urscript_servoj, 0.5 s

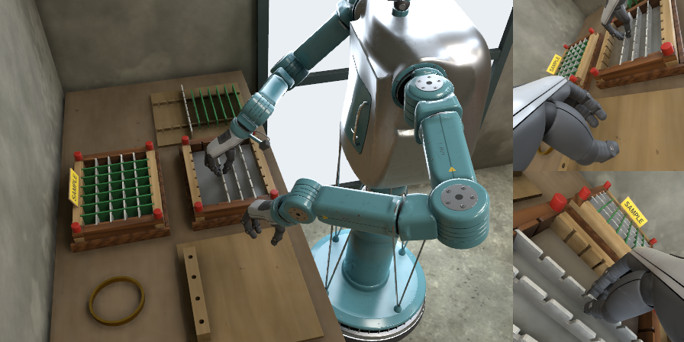R joints 49 6 -64 91 7 -87 56, 502 18 55, 2 -5 -100, 99 11 1, 1, tips 15 38 125, 21 55 126, 4 55 126. L joints 87 86 -97 119 90 -39 -14, 413 333 138, 0 0 -100, -74 68 0, 33, tips 15 -23 124, 21 -71 125, 4 -71 126. Torso joints 319. Base. Camera 507 1091 1065, -7 -72 -69, -100 10 0
servoj([0.8485, 0.0994, -1.1128, 1.5951, 0.1191, -1.5145, 0.9844]) # right
rq_move(251) # right
set_thumb([0.015, 0.038, 0.125]) # right
set_index([0.021, 0.055, 0.126]) # right
set_middle([0.004, 0.055, 0.126]) # right
servoj([1.5119, 1.5086, -1.6892, 2.0723, 1.5713, -0.6879, -0.2462]) # left
rq_move(167) # left
set_thumb([0.015, -0.023, 0.124]) # left
set_index([0.021, -0.071, 0.125]) # left
set_middle([0.004, -0.071, 0.126]) # left
set_torso([0.319])
set_base([0.000, 0.000, 0.0000])

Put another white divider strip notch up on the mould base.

rq_move(233) # right
set_thumb([0.014, 0.035, 0.125]) # right
set_index([0.021, 0.059, 0.126]) # right
set_middle([0.004, 0.059, 0.126]) # right
rq_move(165) # left
set_base([0.000, 0.000, -0.0003])
